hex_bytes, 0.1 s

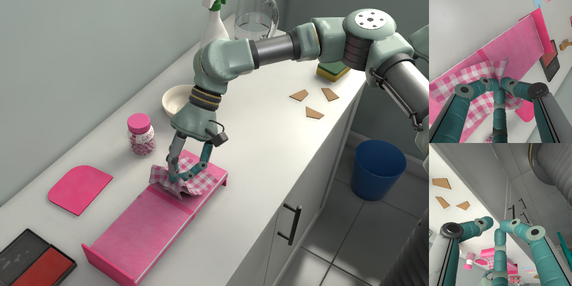R 409 626 740, -31 95 -6, -5 -8 -100, 8, tips 0 -21 147, 7 3 146, -7 3 146. L -73 691 548, -35 78 -52, -43 -62 -65, 1, tips 0 9 146, 6 -6 145, -6 -5 145. Camera 1593, 0 74 68, 100 0 0

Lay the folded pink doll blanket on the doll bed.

800800800800800800F4E80080080080080080080080080080486288F7D980A807FFF800800800800800800800800800
